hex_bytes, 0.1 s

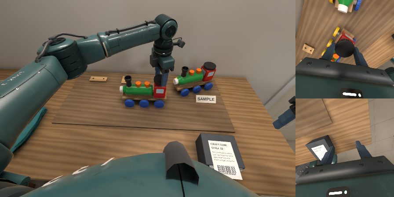R 412 338 192, 1 100 1, 99 0 -17, 67. L 55 378 446, 1 100 0, 33 0 -94, 56. Base. Head 10 49. Camera 528, 0 75 66, 100 0 0

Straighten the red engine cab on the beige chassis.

80080080080080080063F7FE802829800800800930800800800800800
